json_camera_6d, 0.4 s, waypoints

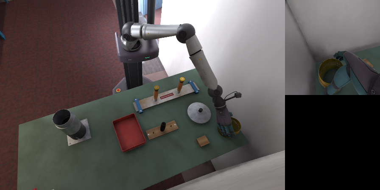R 521 174 936, 65 50 57, -20 84 -50, 96, tips 15 -18 120, 21 112 120, 4 112 122, -13 113 118, -28 110 98. Base. Camera 987, -2 -52 -86
{"arm": {"position": [0.521, 0.174, 0.936], "rotation": [0.732, -0.209, -0.649, -0.203, 0.842, -0.500], "gripper": 0.096, "thumb": [0.015, -0.018, 0.120], "index": [0.021, 0.112, 0.120], "middle": [0.004, 0.112, 0.122], "ring": [-0.013, 0.113, 0.118], "little": [-0.028, 0.110, 0.098]}, "base": [0.000, 0.000, 0.000]}

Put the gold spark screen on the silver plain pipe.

{"arm": {"position": [0.524, 0.176, 0.938], "rotation": [0.731, -0.210, -0.649, -0.204, 0.841, -0.501], "gripper": 0.096, "thumb": [0.015, -0.007, 0.124], "index": [0.021, 0.102, 0.125], "middle": [0.004, 0.099, 0.125], "ring": [-0.013, 0.101, 0.121], "little": [-0.028, 0.101, 0.104]}, "base": [0.000, 0.000, 0.000]}
